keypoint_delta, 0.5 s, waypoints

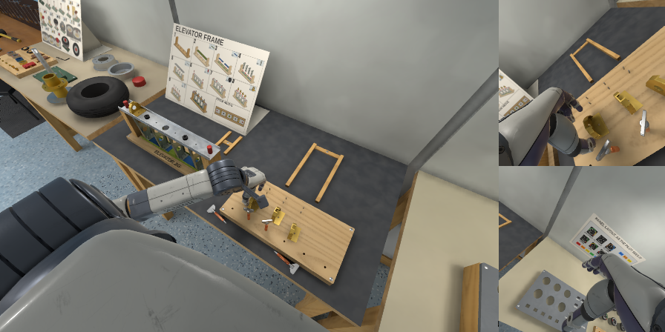R 580 143 -54, 0 100 0, 56 0 83, 96, tips 15 -12 123, 21 106 124, 4 106 125, -13 107 122, -28 104 102. L 14 616 362, -2 100 -2, -62 -2 -78, 36, tips 15 -12 124, 15 -82 125, 7 -44 74, -10 -40 66, -21 -39 60. Base. Camera 699, 0 79 62, 100 0 0

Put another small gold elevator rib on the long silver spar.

R500500500 L499533500505501502500501495t500499500i500500500m500500500r500500499l500500500 B500500500
